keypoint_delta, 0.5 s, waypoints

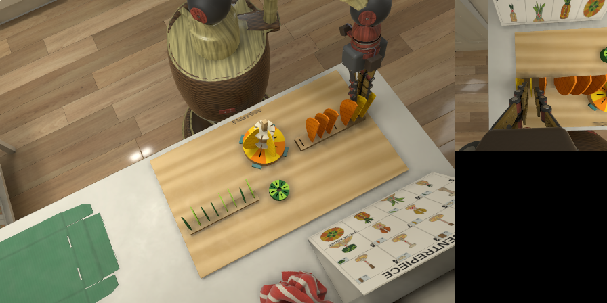R 288 878 473, 13 96 -23, -90 2 -44, 13. Camera 1028, -8 94 34, 100 8 0

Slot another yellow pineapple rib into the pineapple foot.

R500500500488501494512501505
